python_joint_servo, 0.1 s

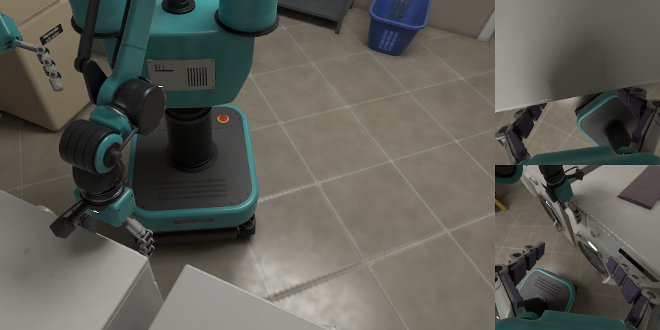R joints 49 13 166 47 82 120, 366 -280 826, 64 37 -68, 24 -93 -28, 116. L joints -28 57 140 0 83 -1, 589 -126 661, 10 -6 -99, -50 -87 0, 116. Torso joints 27. Camera 935 49 1324, -62 11 -78, 11 99 6
right.servo_j([0.849, 0.235, 2.905, 0.821, 1.424, 2.094])
right.gripper.move(0.116)
left.servo_j([-0.497, 0.990, 2.446, 0.003, 1.452, -0.022])
left.gripper.move(0.116)
torso.move(0.027)

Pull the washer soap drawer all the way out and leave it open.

right.servo_j([0.849, 0.236, 2.906, 0.821, 1.424, 2.094])
left.servo_j([-0.496, 1.011, 2.448, 0.004, 1.451, -0.022])
